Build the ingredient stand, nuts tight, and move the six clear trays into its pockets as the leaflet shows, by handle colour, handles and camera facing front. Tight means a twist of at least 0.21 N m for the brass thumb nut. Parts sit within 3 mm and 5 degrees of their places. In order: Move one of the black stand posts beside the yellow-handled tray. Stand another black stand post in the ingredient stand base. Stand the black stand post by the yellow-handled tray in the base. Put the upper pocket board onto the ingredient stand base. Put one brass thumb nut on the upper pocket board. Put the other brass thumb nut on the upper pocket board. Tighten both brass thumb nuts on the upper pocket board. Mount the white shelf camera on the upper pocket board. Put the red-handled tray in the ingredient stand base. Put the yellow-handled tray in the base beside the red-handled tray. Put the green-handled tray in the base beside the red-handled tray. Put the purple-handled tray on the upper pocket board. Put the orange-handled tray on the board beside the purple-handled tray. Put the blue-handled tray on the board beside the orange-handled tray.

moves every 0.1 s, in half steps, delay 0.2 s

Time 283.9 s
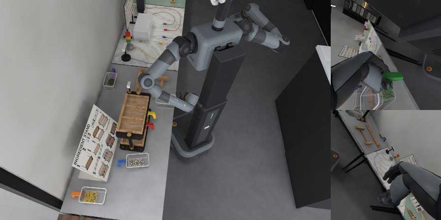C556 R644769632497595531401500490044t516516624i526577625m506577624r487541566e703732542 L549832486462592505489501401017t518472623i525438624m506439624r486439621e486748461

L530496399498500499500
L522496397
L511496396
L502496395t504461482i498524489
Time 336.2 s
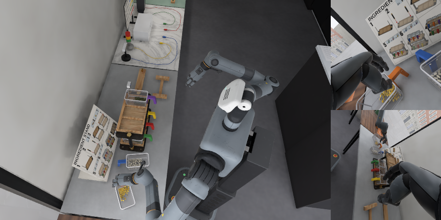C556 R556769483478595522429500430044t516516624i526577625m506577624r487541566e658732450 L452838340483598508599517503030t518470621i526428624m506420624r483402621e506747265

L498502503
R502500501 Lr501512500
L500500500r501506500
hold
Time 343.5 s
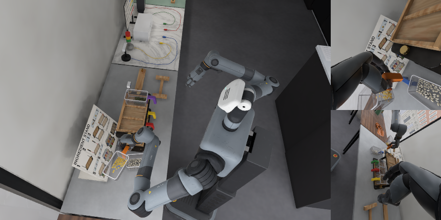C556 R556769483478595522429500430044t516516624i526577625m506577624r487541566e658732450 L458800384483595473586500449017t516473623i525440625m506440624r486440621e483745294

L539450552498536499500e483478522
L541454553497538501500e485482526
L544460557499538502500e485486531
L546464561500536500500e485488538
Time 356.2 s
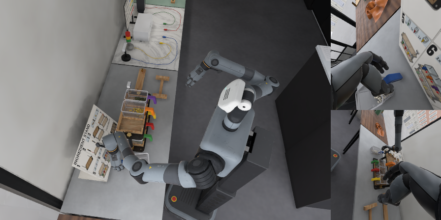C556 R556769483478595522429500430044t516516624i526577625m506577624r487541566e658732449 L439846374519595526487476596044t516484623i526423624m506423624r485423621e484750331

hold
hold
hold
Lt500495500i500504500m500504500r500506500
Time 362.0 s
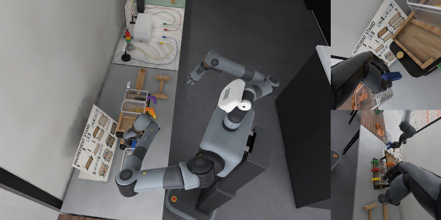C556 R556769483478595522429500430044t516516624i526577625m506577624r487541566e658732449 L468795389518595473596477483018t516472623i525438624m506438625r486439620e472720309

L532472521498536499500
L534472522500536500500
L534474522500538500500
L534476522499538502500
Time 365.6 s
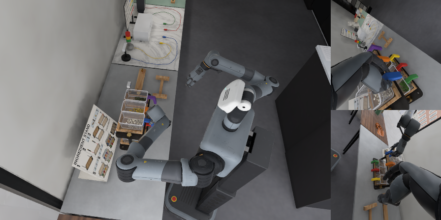C556 R556769483478595522429500430044t516516624i526577625m506577624r487541566e658733450 L491789420471595486488481403018t516473623i525438624m506439624r486440621e471715322

L497500501507498499500
L493504501512498500500
L490506497512500500500
L491506495510500499500
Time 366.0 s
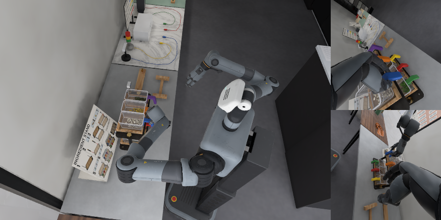C556 R556769483478595522429500430044t516516624i526577625m506577624r487541566e658733450 L490790421471595490488486402018t516473623i525438624m506439624r486440621e471717320

L492508498
L496510500
L499508497502500501500
L501502494
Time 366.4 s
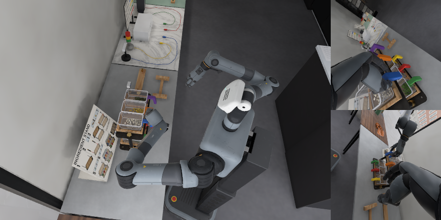C556 R556769483478595522429500430044t516516624i526577625m506577624r487541566e658733450 L488792420472596494488490401018t516473623i525438624m506439624r486440621e471719317

L500502496496500502500
L500504500492500502500
L501506505490500501500
L501506510490500501500
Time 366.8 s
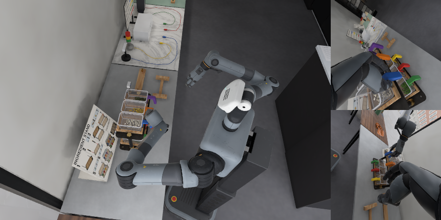C556 R556769482478595522429500430044t516516624i526577625m506577624r487541566e658733450 L489793419472595491488487402018t516473623i525438624m506439624r486440621e471719318

L500504509492500502500
L501502505
hold
hold
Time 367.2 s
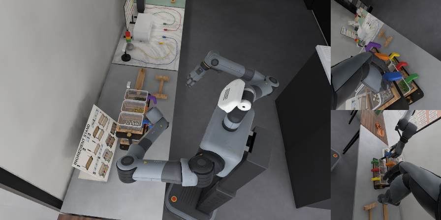C556 R556769483478595522429500430044t516516624i526577625m506577624r487541566e658733450 L489794421471595486488482402018t517473623i525438624m506439624r486440621e471718322

hold
hold
hold
L500500500t504471490i499518493m500510496r500504499
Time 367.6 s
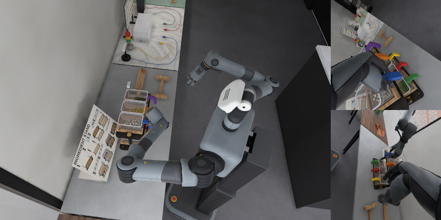C556 R556769483478595522429500430044t516516624i526577625m506577624r487541566e658733450 L489794421471595486488482402018t517473623i525438624m506439624r486440621e471718322

Lt501490498i500506498m500503499r500501500
Lt500501500i500499500m500499500r500499500
Lt500501500i500499500m500499500r500499500
Lt500501500i500498500m500498500r500498500
Lt500501500i500498500m500498500r500497500
Lt500504500i501494500m500494500r499493500
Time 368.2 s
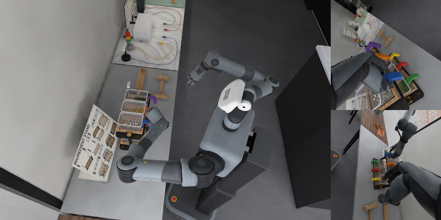C556 R556769483478595522429500430044t516516624i526577625m506577624r487541566e658733450 L489794421471595486488482402023t517476623i525436625m506437625r486439621e471718322

Lt500510500i501489500m500488500r499489500
Lt500508500i501490500m500488500r499489500
Lt500505500r499491500
Lt500501500
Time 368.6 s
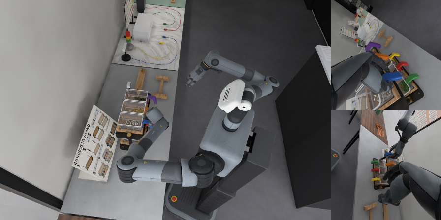C556 R556769483478595522429500430044t516516624i526577625m506577624r487541566e658733450 L489794421471595486488482402041t517483623i526426625m506426625r485428621e471718322

Li500499500
Lt500499500
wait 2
L503490502t500505500i501494500m500494500r499494500
L508476502t500511500i501489500m500489500r499489500
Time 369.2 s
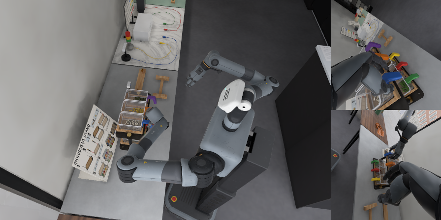C556 R556769483478595522429500430044t516516624i526577625m506577624r487541566e658733450 L489794421471595486488482402044t517483623i526423625m506423625r485423621e471718322

L513456505t500516500i501484500m500484500r499484500
L519442506t500515500i501486500m500485500r499486500e499464511
L524444502r499491500e499462511
L531456494m500496500
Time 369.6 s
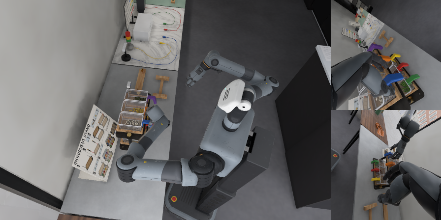C556 R556769483478595522429500430044t516516624i526577625m506577624r487541566e658732450 L491787422471595487488483402070t516496624i528410625m506410625r484410621e471713323

L542472478
L552482465
L565482454
L573472449
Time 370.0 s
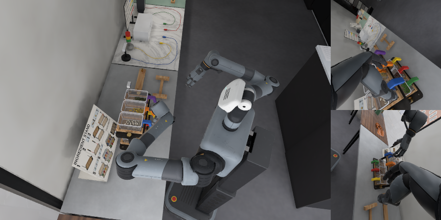C556 R556769483478595522429500430044t516516624i526577625m506577624r487541566e658732449 L499779419471595486488482402083t516503623i528404625m506403625r483404621e471710322

L569466456
L562468468
L548478484498504499500e506576506
L527484493498502499500e522668494
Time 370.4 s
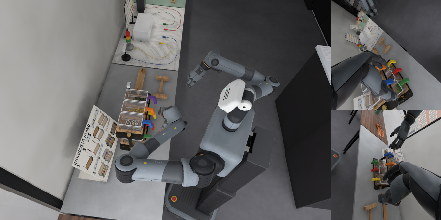C556 R556769482478595522429500430044t516516624i526577625m506577624r487541566e658732449 L514773409470595487488483402083t516503623i528404625m506403625r483404621e471709320

L503490490498496499500e531652490
L493496492e521570496
hold
hold
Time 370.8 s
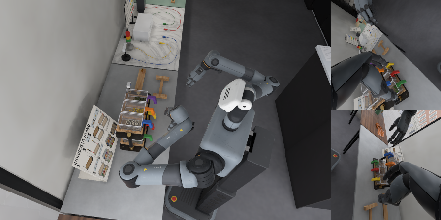C556 R556769483478595522429500430044t516516624i526577625m506577624r487541566e658732449 L518769407471595486488482402083t516503623i528404625m506403625r483404621e475735319

hold
hold
hold
hold
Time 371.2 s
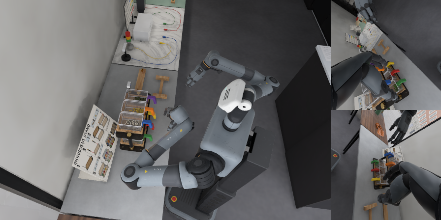C556 R556769483478595522429500430044t516516624i526577625m506577624r487541566e658732449 L518769407471595486489482402083t516503623i528404625m506403625r483404621e475735319

hold
hold
hold
hold
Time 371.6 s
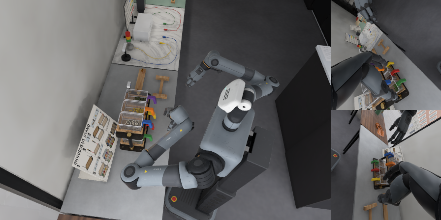C556 R556769483478595522429500430044t516516624i526577625m506577624r487541566e658732449 L518769407471595486489482402083t516503623i528404625m506403625r483404621e475735319

hold
hold
hold
hold
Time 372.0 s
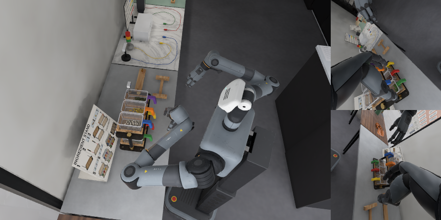C556 R556769483478595522429500430044t516516624i526577625m506577624r487541566e658732449 L518769407471595486489482402083t516503623i528404625m506403625r483404621e475735319

hold
hold
hold
hold
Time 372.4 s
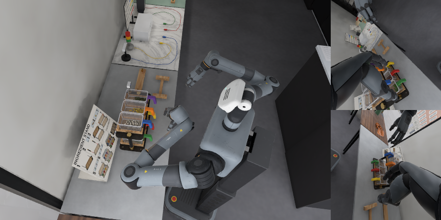C556 R556769483478595522429500430044t516516624i526577625m506577624r487541566e658732449 L518769407471595486489482402083t516503623i528404625m506403625r483404621e475735319

done
